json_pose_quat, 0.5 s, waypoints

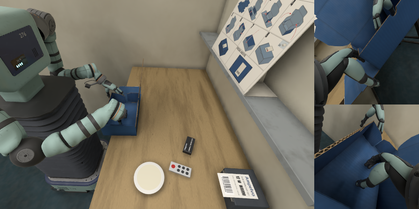R 442 -49 815, 0 -3 -100, 5 100 -3, 49, tips 12 9 105, 18 70 105, 4 72 105. L 363 129 829, 17 -4 -99, -97 19 -17, 71, tips 12 2 104, 18 -82 106, 3 -81 105. Base. Camera 618 -539 1405, 1 73 -68, 100 2 3
{"right": {"position": [0.442, -0.049, 0.815], "rotation": [0.001, 0.025, 1.000, -0.014], "gripper": 0.049, "thumb": [0.012, 0.009, 0.105], "index": [0.018, 0.070, 0.105], "middle": [0.004, 0.072, 0.105]}, "left": {"position": [0.363, 0.129, 0.829], "rotation": [0.052, -0.632, 0.771, -0.067], "gripper": 0.071, "thumb": [0.012, 0.002, 0.104], "index": [0.018, -0.082, 0.106], "middle": [0.003, -0.081, 0.105]}, "base": [0.000, 0.000, 0.000]}

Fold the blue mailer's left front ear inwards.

{"right": {"position": [0.442, -0.050, 0.806], "rotation": [-0.002, 0.025, 0.999, -0.029], "gripper": 0.052, "index": [0.018, 0.074, 0.105], "middle": [0.004, 0.070, 0.107]}, "left": {"position": [0.365, 0.119, 0.833], "rotation": [0.037, -0.655, 0.754, -0.046], "gripper": 0.069, "thumb": [0.012, 0.001, 0.104], "index": [0.018, -0.080, 0.105]}}
